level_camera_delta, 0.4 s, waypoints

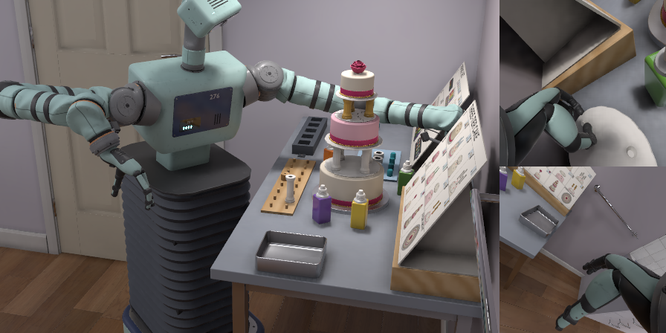R -255 606 1268, 0 100 0, 85 0 -53, 81, tips 13 -10 103, 18 89 104, 3 90 105. L 567 787 1691, -2 97 24, -8 -24 97, 10, tips 14 -23 91, 15 -54 92, 6 -38 53. Base. Camera 813, 0 39 92, 100 0 0

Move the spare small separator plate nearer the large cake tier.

R500500500t500500500i500500500m500500500 L462423541500500500490t501495498i501506498m500500500 B500500500
